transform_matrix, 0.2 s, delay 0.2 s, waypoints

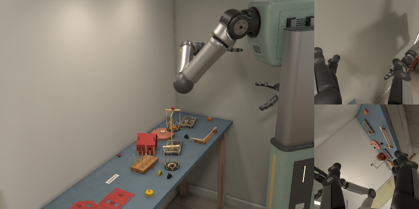R 314 -65 268, 56 75 -34, -61 10 -79, 126, tips 0 -75 145, 23 74 147, 0 74 147, -23 74 147. L 457 55 540, 19 -98 -7, -98 -18 -8, 126, tips 0 76 145, 23 -100 131, 0 -74 147, -23 -100 131. Base. Camera -1167 870 871, 91 -20 -35, -23 -97 -5
right matrix: 0.558 -0.611 0.562 0.314 -0.648 0.103 0.755 -0.065 -0.519 -0.785 -0.339 0.268; gripper: 0.126; thumb: 0.000 -0.075 0.145; index: 0.023 0.074 0.147; middle: 0.000 0.074 0.147; ring: -0.023 0.074 0.147
left matrix: -0.069 -0.980 0.186 0.457 -0.085 -0.180 -0.980 0.055 0.994 -0.084 -0.071 0.540; gripper: 0.126; thumb: 0.000 0.076 0.145; index: 0.023 -0.100 0.131; middle: 0.000 -0.074 0.147; ring: -0.023 -0.100 0.131
base: 0.000 0.000 0.000

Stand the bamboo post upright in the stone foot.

right matrix: 0.560 -0.610 0.560 0.313 -0.647 0.100 0.756 -0.065 -0.517 -0.786 -0.339 0.268
left matrix: -0.070 -0.980 0.187 0.457 -0.085 -0.180 -0.980 0.055 0.994 -0.085 -0.071 0.536; gripper: 0.123; thumb: 0.000 0.070 0.145; index: 0.023 -0.103 0.129; middle: 0.000 -0.068 0.147; ring: -0.023 -0.103 0.129
